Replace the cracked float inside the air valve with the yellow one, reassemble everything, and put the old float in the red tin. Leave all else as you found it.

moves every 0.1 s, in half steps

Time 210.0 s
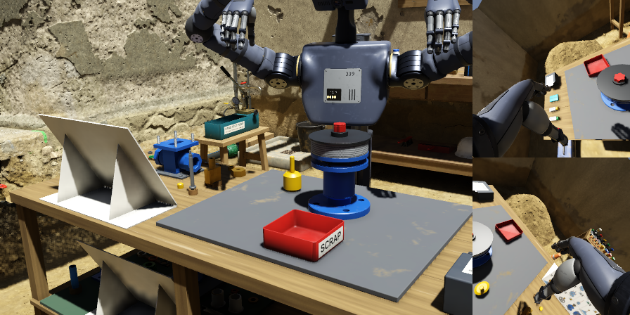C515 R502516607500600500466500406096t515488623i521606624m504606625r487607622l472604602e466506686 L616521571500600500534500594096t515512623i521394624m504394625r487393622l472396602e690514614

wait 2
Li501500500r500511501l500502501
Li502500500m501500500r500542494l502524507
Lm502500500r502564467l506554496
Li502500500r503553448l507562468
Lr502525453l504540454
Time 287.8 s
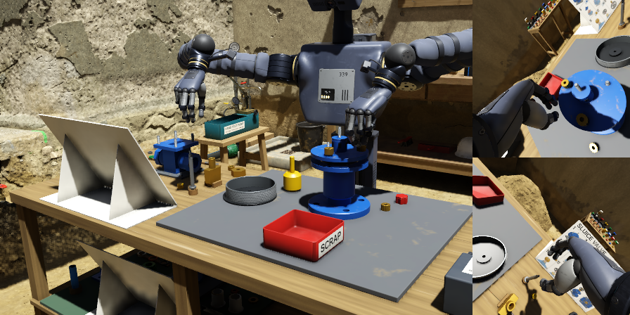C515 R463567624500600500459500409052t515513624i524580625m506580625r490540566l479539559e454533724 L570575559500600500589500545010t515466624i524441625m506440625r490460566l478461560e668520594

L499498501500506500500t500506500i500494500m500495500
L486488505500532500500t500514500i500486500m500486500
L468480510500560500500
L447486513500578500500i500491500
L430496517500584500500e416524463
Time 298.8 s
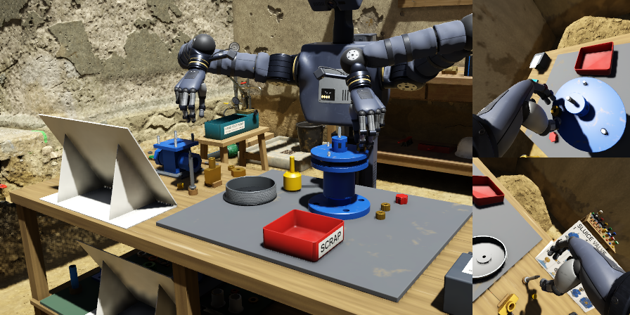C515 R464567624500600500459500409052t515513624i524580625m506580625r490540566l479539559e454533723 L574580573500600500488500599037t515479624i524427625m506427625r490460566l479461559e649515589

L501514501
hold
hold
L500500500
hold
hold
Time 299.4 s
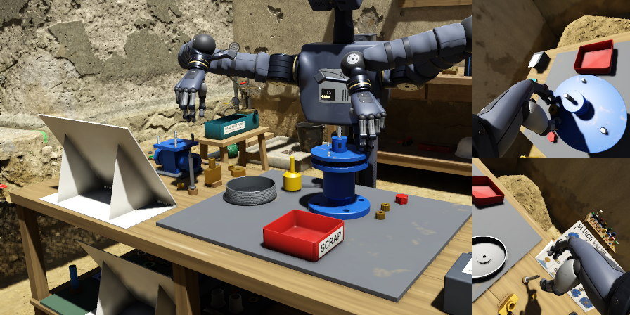C515 R464567624500600500459500409052t515513624i524580625m506580625r490540566l479539559e454533724 L574582573500600500488500599037t515479624i524427625m506427625r490460566l479461559e649516589

L480500502
L461500505e458490498
L464500516
L484498527
L516498526
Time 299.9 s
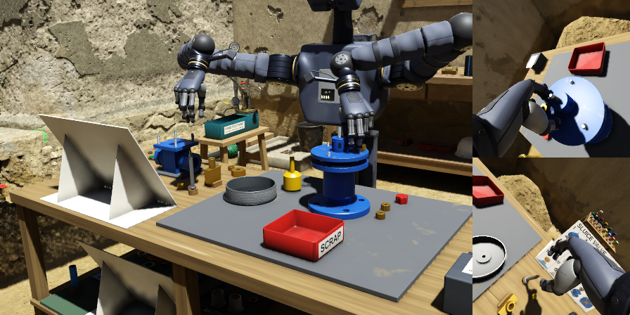C515 R463567624500600500459500409052t515513624i524580625m506580625r490540566l479539559e454533723 L568581577500600500488500599038t515479624i524427625m506426625r490460566l479461559e642514589

L541500519
L559502517
L563502516m497510498
L543502494m498512498
L510502472i496512499m500504499e511504501
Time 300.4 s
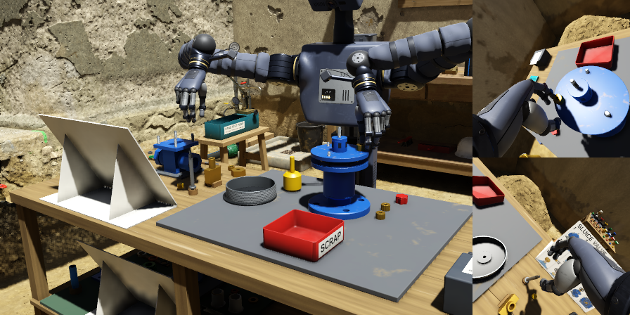C515 R464567624500600500459500409052t515513624i524580625m506580625r490540566l479539559e454533723 L579581577500600500488500599038t515479624i524424626m506428625r490460566l479461559e653515590

L462500470i498509499m500499500e465494494
L427500482i499502500e431490489
L440502505i500499500e440492492
L476500524
L517496528
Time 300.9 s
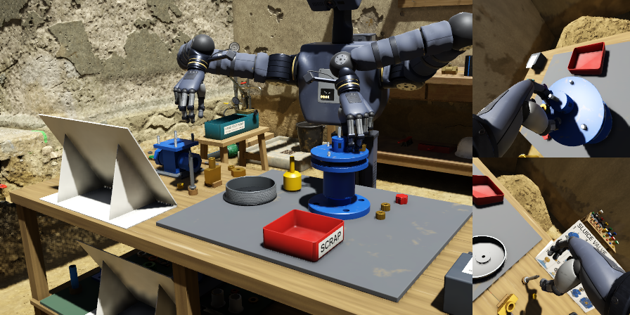C515 R463567624500600500459500409052t515513624i524580625m506580625r490540566l479539559e454533723 L567582577500600500488500599038t515479624i523427625m506426625r490460566l479461559e642514589

L543498521
L560502516
L562502515m498511498
L543502497m499512498
L511502474i498511500m500503500
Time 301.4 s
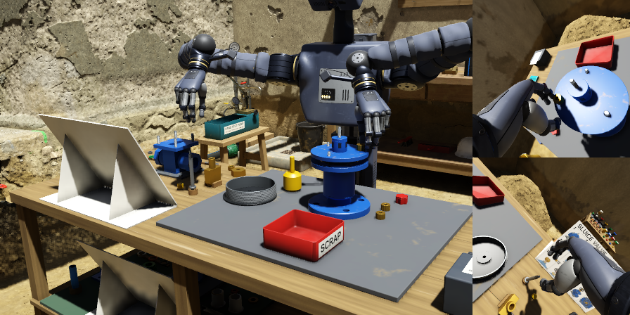C515 R464567624500600500459500409052t515513624i524580625m506580625r490540566l479539559e454533723 L579581578500600500488500599038t515479624i524424625m506429625r490460566l479461559e653515590

L464500468i499509499e468496494
L429500480i500502500m501498501e431488492
L437500505i500499500e438490494
L474498525m500499500e469492498
L517498528
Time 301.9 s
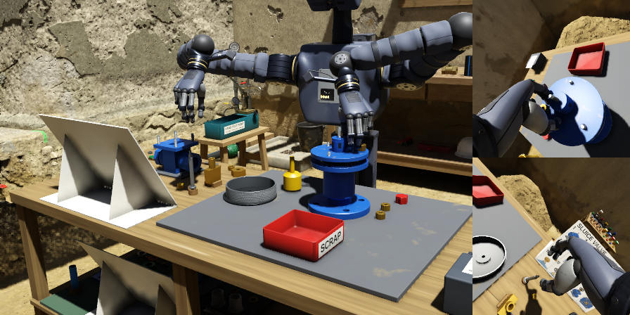C515 R463567624500600500459500409052t515513624i524580625m506580625r490540566l479539559e454533723 L567581578500600500488500599037t515479624i523427625m507427626r490460566l479461559e642514589

L546500521
L560502516
L562502515m497511498
L543502494m499512497
L513502472i497512499m500504499
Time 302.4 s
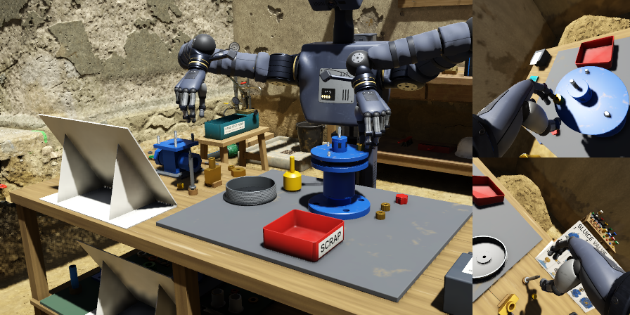C515 R464567624500600500459500409052t515513624i524580625m506580625r490540566l479539559e454533723 L579581577500600500488500599038t515479624i524424626m506428624r490460566l479461559e653515590

L462500470i499509499m500499500
L427500482i500502500m500498501e430488490
L440502505i500499500e439486495
L476500524e472490501
L517496528i500498500
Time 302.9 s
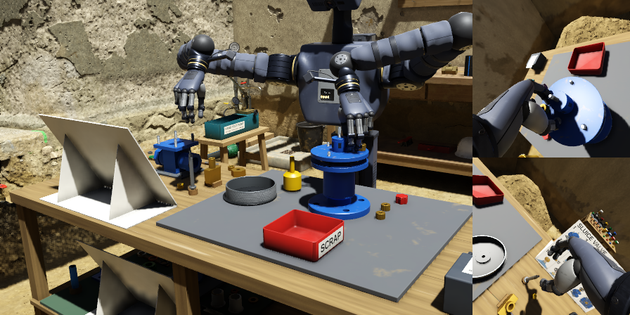C515 R463567624500600500459500409052t515513624i524580625m506580625r490540566l479539559e454533723 L567581577500600500488500599037t515479624i523428625m506426625r490460566l479461559e642514589

L546498521
L560502516
L559502515m498511498
L541502495i498506500m499512498
L511502474i497512499m500503499
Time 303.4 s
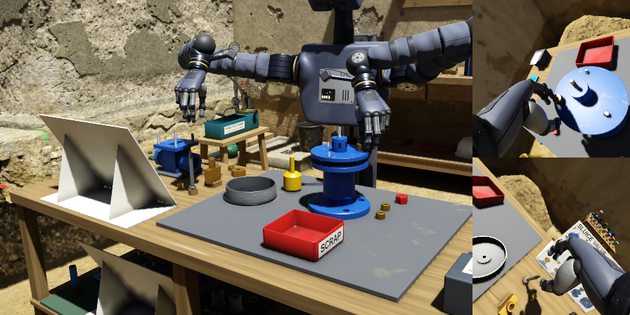C515 R464567624500600500459500409052t515513624i524580625m506580625r490540566l479539559e454533723 L579581578500600499488500599038t515479624i524424626m506429625r490460566l479461559e653515590

L464500468i499509499m500499500
L429500480i500502500e430488490
L440500505i500499500
L474500525i500498500
L517498528i500498500
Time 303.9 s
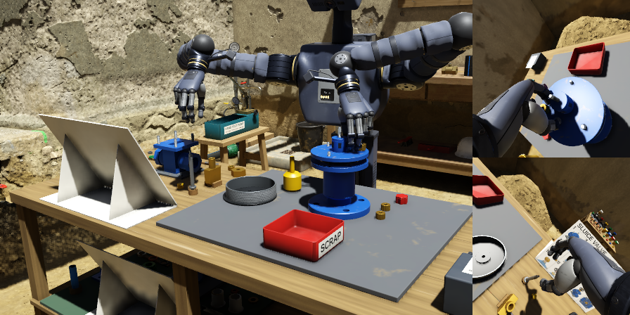C515 R463567624500600500459500409052t515513624i524580625m506580625r490540566l479539559e454533723 L567581578500600500488500599037t515479624i523428625m506426625r490460566l479461559e642514589

L546498521
L560500516
L562502515m497511498
L541502495i498506500m498512498
L510502472i497512499m500504499
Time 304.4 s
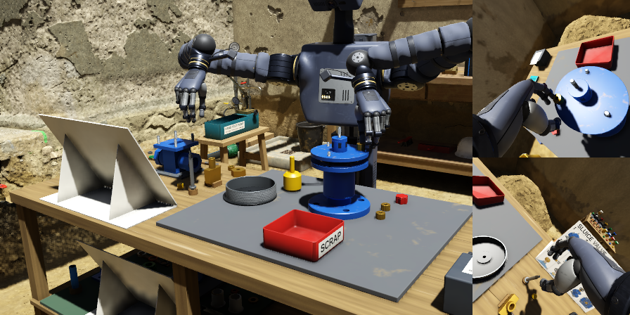C515 R464567624500600500459500409052t515513624i524580625m506580625r490540566l479539559e454533723 L579581578500600500488500599038t515479624i524424626m506428625r490460566l479461559e653515590

L464500468i499509499m501500500e465494494
L429500480i500502500m501498501e431486492
L439500506i500499500
L474500525
L516498526i500498500
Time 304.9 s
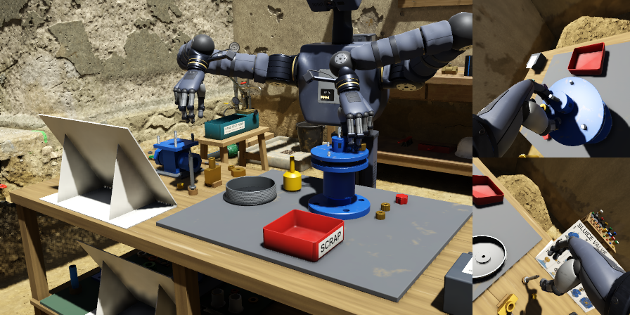C515 R463567624500600500459500409052t515513624i524580625m506580625r490540566l479539559e454533723 L567581577500600500488500599037t515479624i523428625m507427626r490460566l479461559e642514589

L546498521
L560500516
L562502515m497510497
L543502494i498506500m498512497
L510502472i497512500m499504499
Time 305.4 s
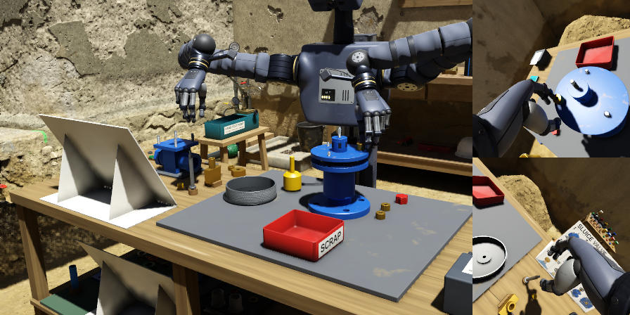C515 R464567624500600500459500409052t515513624i524580625m506580625r490540566l479539559e454533723 L579581577500600500488500599038t515479624i524424626m506428624r490460566l479461559e653515590

L462500470i499509499m500500501e465494494
L430500482i500501500e430486490
L440502505e441490494
L474500525m500499500
L517498528i500499500
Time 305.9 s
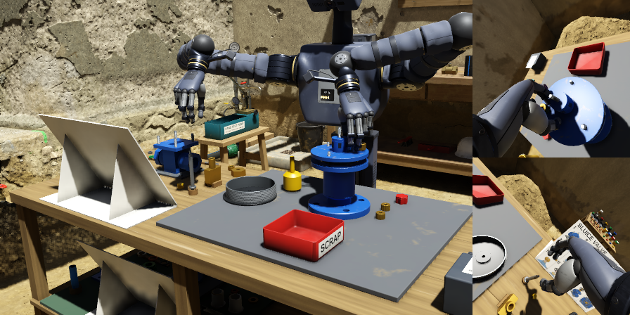C515 R463567624500600500459500409052t515513624i524580625m506580625r490540566l479539559e454533723 L567581578500600500488500599037t515479624i524428626m506427626r490460566l479461559e642514589

L544498519
L560502516
L562502515m497510498
L543502494i498505499m499512497
L516502473i497512499m500504499
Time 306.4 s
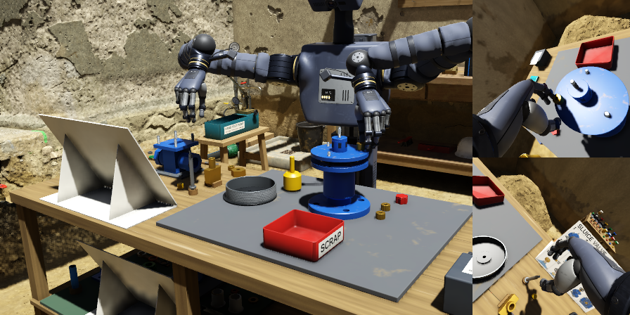C515 R464567624500600500459500409052t515513624i524580625m506580625r490540566l479539559e454533723 L579581577500600500488500599038t515479624i524425626m506428624r490460566l479461559e653515590

L482500468i498508498m501500500e486498496
L463500477i500502500m500498501
L471500488i500499500
hold
hold
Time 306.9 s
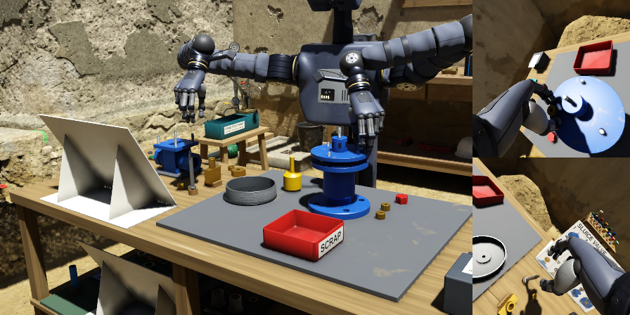C515 R463567624500600500459500409052t515513624i524580625m506580625r490540566l479539559e454533723 L573581573500600500488500599037t515479624i523428625m506427625r490460566l479461559e649515589

Li500499500
hold
hold
hold
L500500500
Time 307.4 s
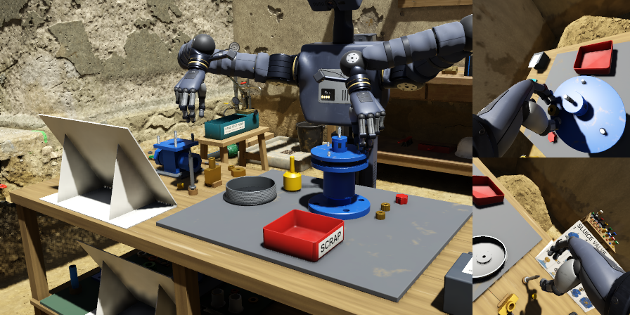C515 R464567624500600500459500409052t515513624i524580625m506580625r490540566l479539559e454533724 L573581573500600500488500599037t515479624i523427625m506427625r490460566l479461559e649515589

hold
hold
hold
L480500502
L463498506
L465498518
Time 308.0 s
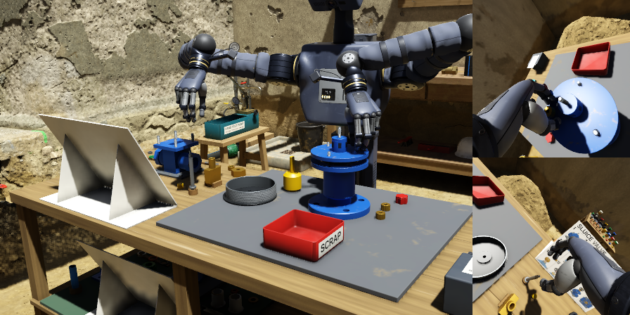C515 R464567624500600500459500409052t515513624i524580625m506580625r490540566l479539559e454533724 L570581574500600500488500599037t515479624i523427625m506427625r490460566l479461559e645515589

L483500526
L514500525
L541498519
L559500517e552498510
L562502515m498509498e553500511
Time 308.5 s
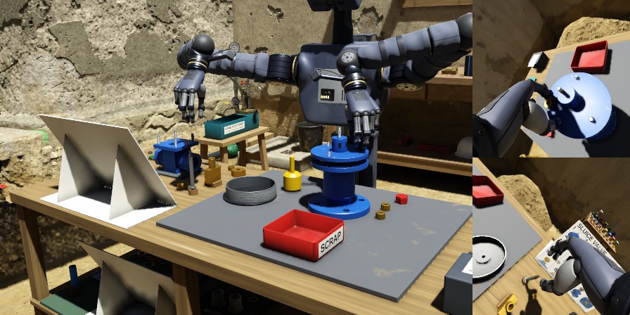C515 R463568623500600500459500409052t515513624i524580625m506580625r490540566l479539559e454533724 L573581578499600499489501599044t515479624i525422626m507418627r490460566l479461559e648514589

L541502495m499512498
L510502472i497511499m500504499
L464500468i499509499m501500500
L430500482i500502500m500498500
L439500506
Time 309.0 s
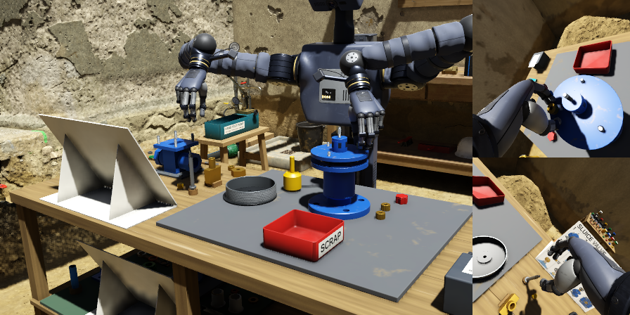C515 R464567624500600500459500409052t515513624i524580625m506580625r490540566l479539559e454533723 L571581574500600500488500599036t515479624i523429625m507428625r490460566l479461559e646515589

L474500525i500498500
L520498528i500499500e512492505
L547498517e542494508
L542498487m499503500
L520498466m498510499
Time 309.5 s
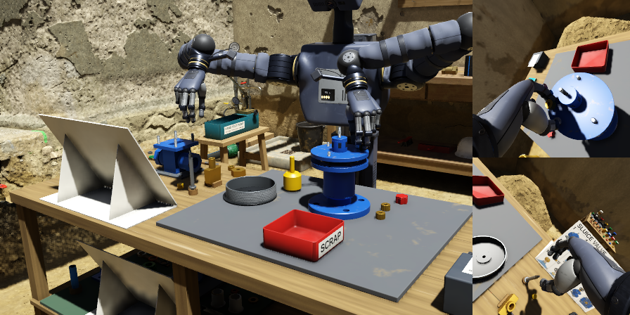C515 R464567623500600500459500409052t515513624i524580625m506580625r490540566l479539559e454533723 L573581577500600500488500599040t515479624i524426625m506423626r490460566l479461559e648514589

L504498472m500506499
Lm500501499
Lm500499500
Lt500497500i500503500m500504500
Lt500489500i500511500m500511500
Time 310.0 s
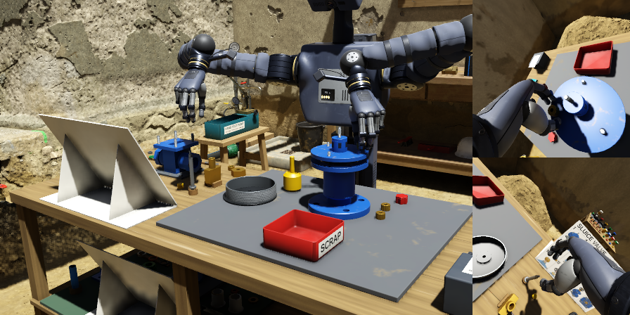C515 R464567624500600500459500409052t515513624i524580625m506580625r490540566l479539559e454533723 L573580573500600500488500599036t515479624i523428625m506428625r490460566l479461559e649515589

Lm500512500
Lt500490500i500510500m500506500
Lt500502500m500504500
Lt501498499i500500499m500502499
Lt501492498i499502499m500505498r500500498l500500498
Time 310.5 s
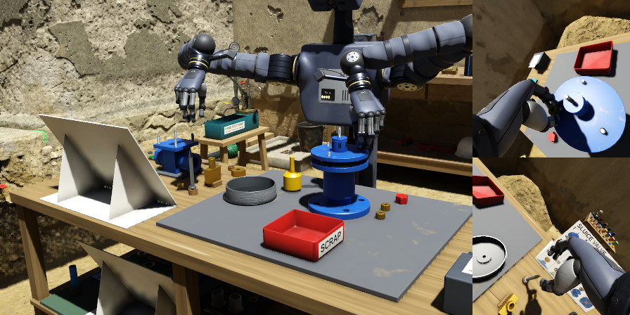C515 R464567624500600500459500409052t515513624i524580625m506580625r490540566l479539559e454533723 L573580573500600500488500599019t515472624i524439625m506438625r490460566l479461559e649515589

Lt502484495i499504498m500506497r500500497
L500498500500496500500t501483495i499506498m500507497l501500497
L500498500500468500500i499506498m500508497r500500497
L499500499500438500500t500490498i500504499m500506498r500500497l501499498
L497500500500426500500l500500498e432490496
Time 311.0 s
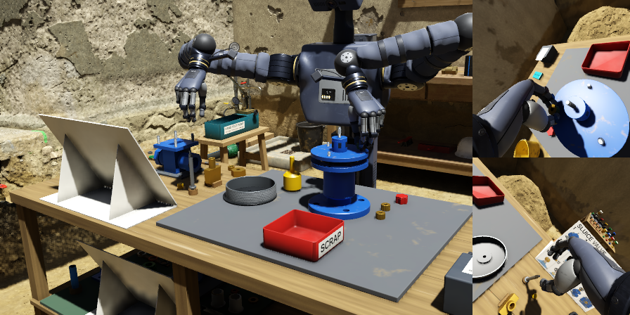C515 R464567624500600500459500409052t515513624i524580625m506580625r490540566l479539559e454533723 L574580573500600500465500594016t515469624i523439624m507438625r490460562l479461556e643514589

L497500500500424500500t500489497r500500497l500500498e432478505
L500498500500424500500t501487496i499504499m499508497l500500498e436472512
L500498500500428500500t502485495i499505498m499509496r500499497l500499498e441468518
L500498500500456500500i499506498l500499498
L499498499500484500500r500499498l500499498
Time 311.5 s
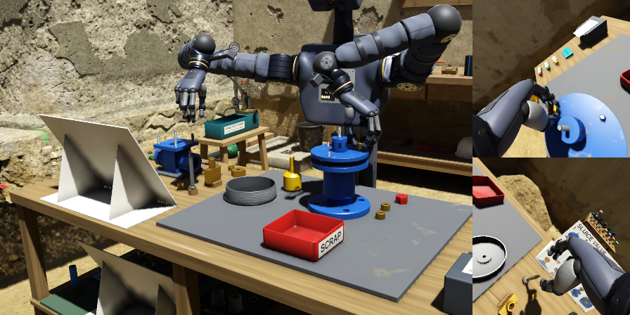C515 R463567624500600500459500409052t515513624i524580625m506580625r490540566l479539559e454533723 L573580573500600500417500556015t515469624i524439625m506438625r490459558l478460553e628508591

L500500500t501486496m500510496r500499498
hold
R503500497 L500498500t500490497i499504499m500507497r500499499l500499499
R525502489500496500500 L500486500t500491497r499498499
R552502475500494500500 L506472497500504500500e511482509
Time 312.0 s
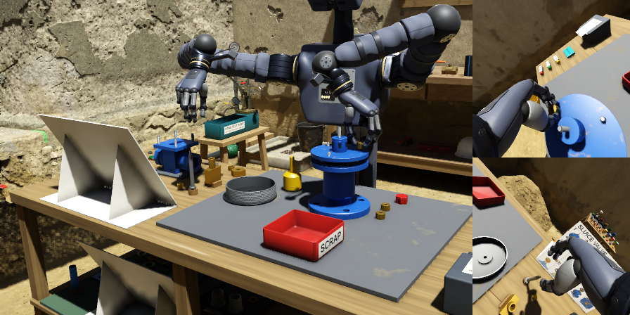C515 R466567623500600500460500408052t515513624i524580625m506580625r490540566l479539559e454533722 L573579573500600500416500555016t515469624i524439625m506438625r490458556l478458551e628508591

R576502462500492500500 L535472485500520500500e548482508
R592502456500490500500 L568482468500538500500e593492505
R600502453500490500500 L589504458501550501500e622512504
R602502452500490500500 L592526458500558500500t500488497e633530507
R596504452500488500500 L577556466500562500500t500486496i499505498m500508497e624552507
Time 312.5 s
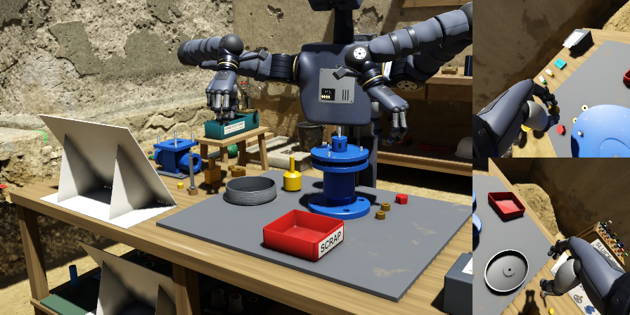C515 R490568611500600500468500405052t515513624i524580625m506580625r490540566l479539559e456527704 L591578565500600500441500581016t515470624i524440625m506438625r489457556l478458551e653508593

R592504453500488500500 L555578475500566500500t500485495i499506498m500509496e613584503
R593504454500488500500 L531594486499568499500e595602501
R595504453500488500500 L516602494499568499500t501485496e575602506
R595502453499488499500 L506606497499564501500e558590510
R596502454499486499500 L500606500499560501500e546580512
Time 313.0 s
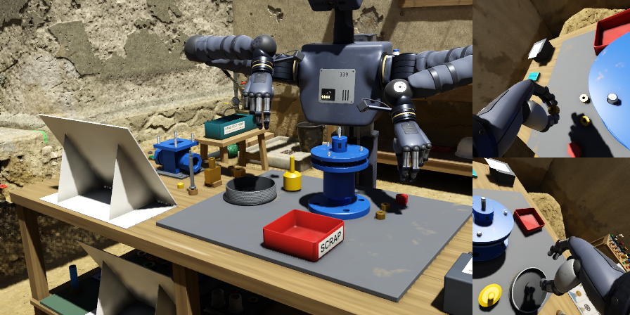C515 R516569598500600501479500402052t515513624i524580625m506580625r490540566l479539559e465523682 L599603561500600500500500600015t515469624i524440624m507438625r489457556l478458551e677533595

R595502456499488499500 L499594501500554500500
R593504454500488500500 L500578500500546500500
R595504453500488500500 L500556500500526503500
R595504453500488500500 L499534501500508503500
R593502454499490499500 L499516501t501488496i499504499m499508497
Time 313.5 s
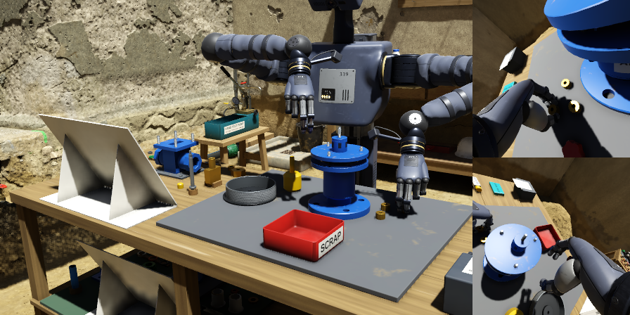C515 R542570585500600501491501400052t515513624i524580625m506580625r490540566l479539559e482521661 L599621562500600500532500595015t515469624i524440624m507438625r489457556l478458551e682543597

R590502457497490500500 Lt500490497i499503499m499507497
R576502465497492500500
R555502475499494499500
R528500486500496500500 Lm500507498
hold
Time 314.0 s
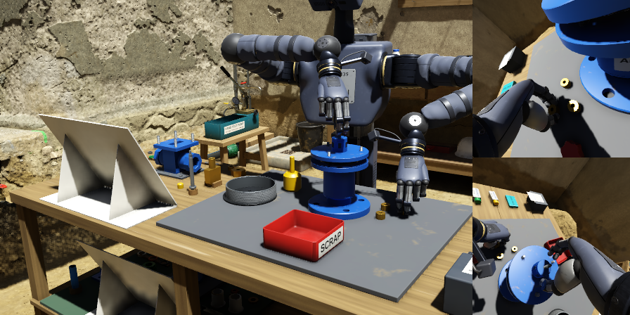C515 R560571576500600501498501400052t515513624i524580625m506580625r490540566l479539559e496522650 L599622561500600500532500595016t515470624i523440624m506438625r489457556l478458551e682543596

hold
R497500503499500499500
hold
R500500500
hold
R500500500
R501500499
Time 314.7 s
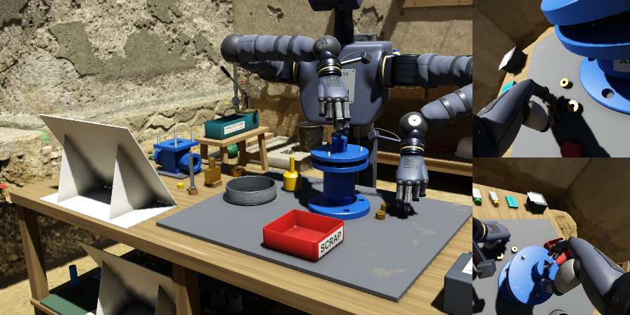C515 R560570576500600500498500400052t515513624i524580625m506580625r490540566l479539559e495522650 L599622562500600500532500595016t515469624i523440624m506438626r489457556l478458551e682543596

L501500501
hold
hold
hold
R500522500 Lt500495499i500502500m500504499
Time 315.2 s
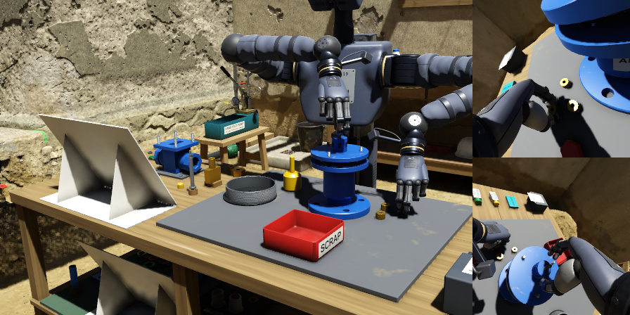C515 R560571576500600500498500400052t515513624i524580625m506580625r490540566l479539559e496522650 L599622562500600500532500595016t515470624i523440624m506438626r489457556l478458551e682543597

R501544501 Lt500501500i500501500m500501500
R501552501 Lt500502500i500499500m500499500
R501548501 Lt500502500i500497500m500497500
R500528500 Lt500503500i500495500m500495500
Lt500506500i500492500m500491500r500501502l500501501
